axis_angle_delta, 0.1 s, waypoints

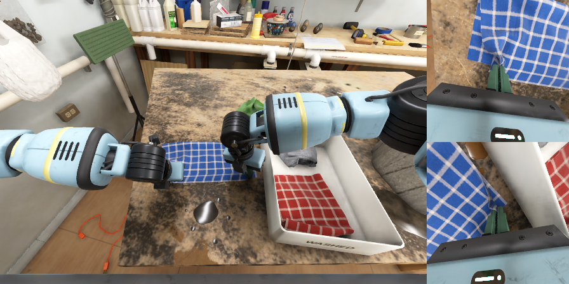R 474 -119 22, 3 -31 -95, -49 -83 26, 2. L 461 138 18, 40 0 -92, 2 -100 1, 2. Base. Head 0 47. Camera 183 0 484, 68 0 -73, 0 -100 0

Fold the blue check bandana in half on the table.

right position: 0.0 0.0 0.0; rotation: 0.90 -0.42 0.10 0.6; gripper: 0.0
left position: 0.0 2.3 -0.4; rotation: 0.93 0.38 -0.03 0.9; gripper: 4.2
base: 0.0 0.0 0.0
head: 0.0 0.1
